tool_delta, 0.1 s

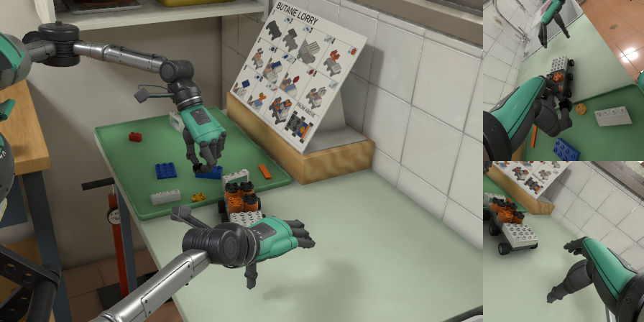R 64 610 726, 21 92 32, 68 -38 63, 96, tips 15 -12 123, 21 106 124, 4 106 125, -13 107 122, -28 104 102. L -83 592 1007, 0 100 0, -62 0 78, 8, tips 18 -30 107, 18 -62 108, 7 -44 66, -10 -42 59, -22 -41 54. Base. Camera 674, 1 49 87, 100 -1 0

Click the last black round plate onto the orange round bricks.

R500500500r500500500 L498442495500500530492t500496498i501505498m500500499r500499498l500500500
